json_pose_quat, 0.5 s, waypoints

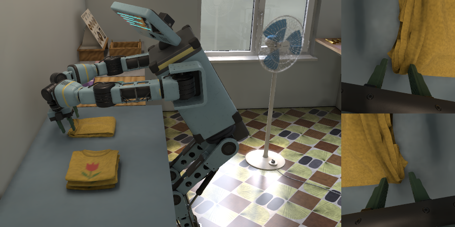R 619 -84 42, -26 8 -96, 97 2 -26, 42. L 615 62 38, -26 -7 -96, -97 3 26, 42. Base. Camera 228 1772 853, -6 -91 -40, -100 7 0
{"right": {"position": [0.619, -0.084, 0.042], "rotation": [0.122, -0.699, -0.702, 0.061], "gripper": 0.042}, "left": {"position": [0.615, 0.062, 0.038], "rotation": [0.117, 0.693, -0.708, -0.068], "gripper": 0.042}, "base": [0.000, 0.000, 0.000]}

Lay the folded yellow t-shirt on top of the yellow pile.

{"right": {"position": [0.617, -0.084, 0.031], "rotation": [0.114, -0.702, -0.701, 0.054]}, "left": {"position": [0.614, 0.063, 0.026], "rotation": [0.108, 0.694, -0.709, -0.059]}}
